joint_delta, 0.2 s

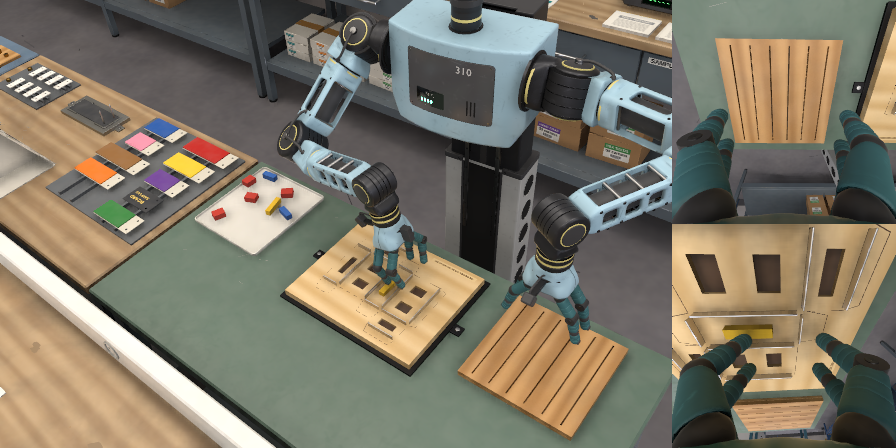R joints 44 18 -64 107 -125 94 78, 370 39 55, -3 26 -97, -100 7 5, 65, tips 18 -41 131, 19 41 131, -19 40 131, -19 -40 131. L joints 107 80 -109 114 -88 87 -61, 414 357 152, 0 -1 -100, -8 -100 1, 112, tips 18 66 131, 19 -66 131, -19 -66 131, -19 66 131. Torso joints 770. Base. Camera 1202 594 1124, -55 -48 -68, -58 81 -10

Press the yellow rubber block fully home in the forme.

R497500497494498494495499t500500500i500500500m500500500r500500500 Li500500500m500501500r500499500
